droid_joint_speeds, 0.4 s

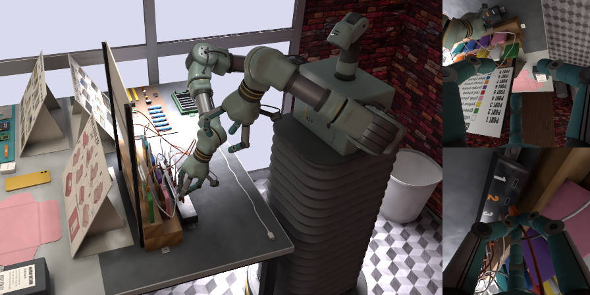R joints 107 17 -126 103 95 -73 127, 560 -100 98, 38 -12 -92, 89 -23 39, 0, tips 0 -4 146, 10 5 148, -7 4 148. L joints 125 31 -91 78 -99 110 107, 549 133 459, 24 -29 -93, 2 96 -29, 61, tips 0 38 141, 34 -19 141, -33 -19 141. Torso joints 370. Base. Camera 1034 944 1116, -41 -70 -59, -87 49 3

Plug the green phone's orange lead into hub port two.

[-0.02, 0.00, -0.01, 0.00, -0.03, 0.01, 0.02, 1.00, 0.000, 0.000, 0.000, 0.000, 0.000, 0.000, 0.000, 0.000, 0.000, 0.00, 0.00, 0.00, 0.01, -0.01, 0.00, 0.01, 0.57, 0.000, 0.000, 0.000, 0.000, 0.000, 0.000, 0.000, 0.000, 0.000, 0.000, 0.000, 0.000, 0.000]
